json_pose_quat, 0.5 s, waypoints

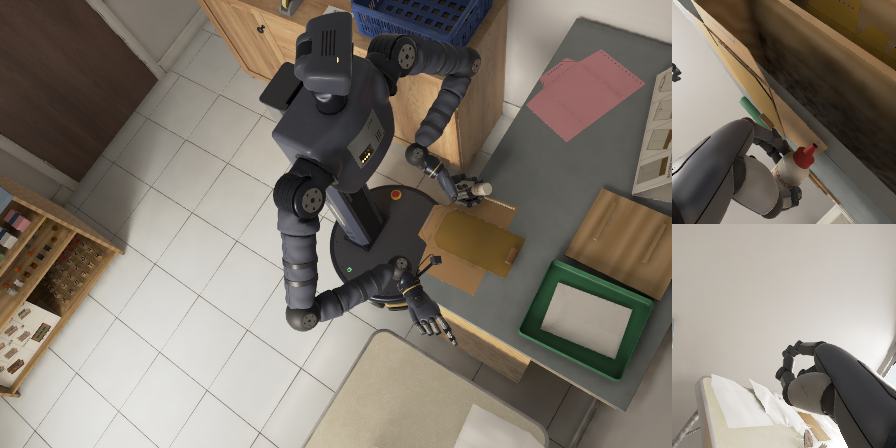R 486 -304 892, 64 -38 -67, 57 -34 74, 0, tips 33 78 94, 29 110 121, 6 40 64, -10 38 59, -22 37 55. L 354 144 846, 83 50 -23, -42 85 33, 33, tips 14 -20 124, 23 -68 125, 6 -68 125, -10 -43 56, -22 -42 51. Base. Camera 717 -478 2454, -40 18 -90, 81 53 -25
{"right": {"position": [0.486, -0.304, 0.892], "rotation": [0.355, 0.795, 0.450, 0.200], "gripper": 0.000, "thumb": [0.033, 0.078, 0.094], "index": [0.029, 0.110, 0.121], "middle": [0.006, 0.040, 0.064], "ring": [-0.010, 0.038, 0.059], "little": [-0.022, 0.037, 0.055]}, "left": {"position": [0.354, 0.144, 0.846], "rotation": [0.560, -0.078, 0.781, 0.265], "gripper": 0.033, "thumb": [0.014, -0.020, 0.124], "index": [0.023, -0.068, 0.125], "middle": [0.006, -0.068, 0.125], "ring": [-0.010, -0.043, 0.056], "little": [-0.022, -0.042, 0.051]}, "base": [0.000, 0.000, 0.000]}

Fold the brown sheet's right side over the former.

{"right": {"little": [-0.021, 0.037, 0.056]}, "left": {"position": [0.331, 0.141, 0.852], "rotation": [0.561, -0.078, 0.781, 0.265], "gripper": 0.018, "thumb": [0.017, -0.032, 0.122], "index": [0.023, -0.063, 0.124], "middle": [0.006, -0.062, 0.123], "ring": [-0.010, -0.044, 0.056]}}
